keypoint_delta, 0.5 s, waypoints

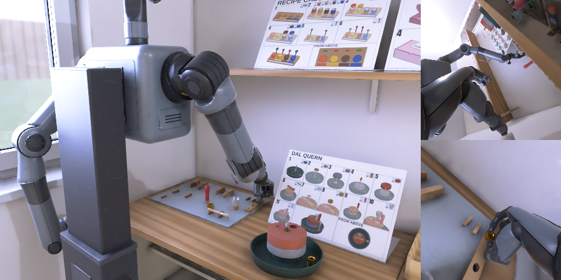R 220 592 1375, 1 100 3, 55 -3 83, 8, tips 17 28 108, 25 61 109, 6 44 75, -13 40 67. L -374 500 1177, 33 -32 89, -89 22 41, 96, tips 17 13 122, 29 -106 123, 6 -107 125, -18 -107 121. Base. Camera 614, 0 23 97, 100 0 0

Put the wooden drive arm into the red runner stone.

R500500500505500506496500493t501508497i499491496m500500495r500500495 L500500499i500500500m500500500 B500500500
